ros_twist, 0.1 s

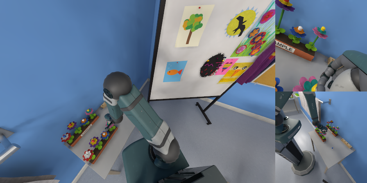R 409 274 186, -5 13 -99, 91 42 1, 0, tips 18 40 105, 20 51 106, 6 43 73. Base. Camera 14 147 961, 64 -21 -74, -32 -95 0

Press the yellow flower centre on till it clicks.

twist: {linear: {x: 0.008, y: 0.005, z: 0.021}, angular: {x: 0.00, y: 0.00, z: 0.00}}
gripper: {position: 0.000}
thumb: {thumb_x: 0.000, thumb_y: 0.016, thumb_z: 0.000}
index: {index_x: 0.000, index_y: 0.000, index_z: 0.000}
middle: {middle_x: 0.000, middle_y: 0.000, middle_z: 0.000}
cmd_vel: {linear: {x: 0.000, y: 0.000}, angular: {z: 0.00}}
